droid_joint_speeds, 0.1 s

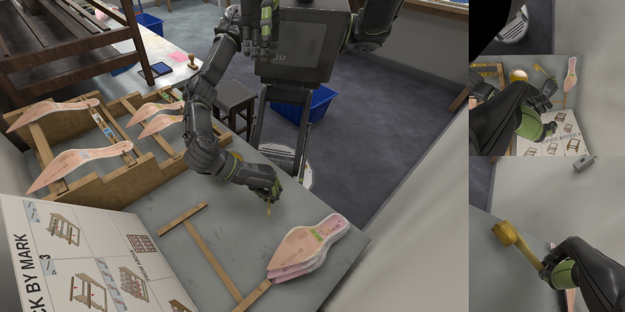R joints 66 13 -47 50 101 -82 -92, 585 -13 855, 17 37 -92, -38 88 28, 1, tips 17 42 124, 20 60 127, 4 56 127, -10 40 66, -22 39 60. L joints 133 -7 -89 65 -83 104 71, 490 -59 1209, 92 14 -36, 37 -14 92, 24, tips 15 -27 124, 22 -67 126, 4 -66 126, -12 -67 122, -28 -70 110. Torso joints 330. Base. Camera 924 -16 1387, -65 -16 -75, -23 97 -1

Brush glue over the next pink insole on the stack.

[-0.08, -0.06, 0.00, -0.14, -0.04, 0.05, -0.16, 1.00, 0.000, 0.000, 0.000, 0.000, 0.000, 0.000, 0.000, 0.000, 0.000, 0.000, 0.000, 0.000, 0.000, 0.000, 0.000, 0.00, 0.00, 0.00, 0.00, 0.00, 0.00, 0.00, 0.75, 0.000, 0.000, 0.000, 0.000, 0.000, 0.000, 0.000, 0.000, 0.000, 0.000, 0.000, 0.000, 0.000, 0.000, 0.000, 0.000, 0.000, 0.000, 0.00]
